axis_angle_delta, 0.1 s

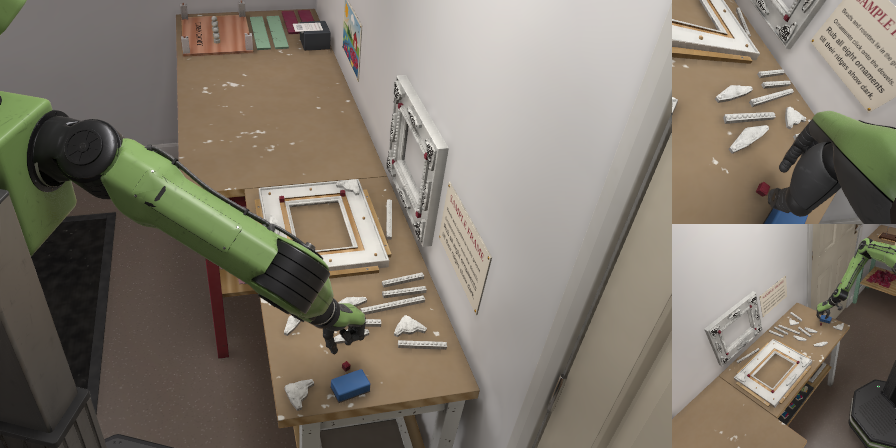R 241 -547 81, -9 -4 -100, 80 -60 -5, 12, tips 15 28 125, 15 66 126, 6 44 75, -10 40 66. Base. Camera -649 -704 1171, 75 15 -64, 23 -97 3

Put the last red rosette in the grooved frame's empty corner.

position: 0.1 -0.2 -0.2; rotation: 0.71 0.62 -0.33 0.2; gripper: 1.2; thumb: 0.0 0.0 0.0; index: 0.0 0.0 0.0; middle: 0.0 0.1 0.0; ring: 0.0 0.0 0.0
base: 0.0 0.0 0.0
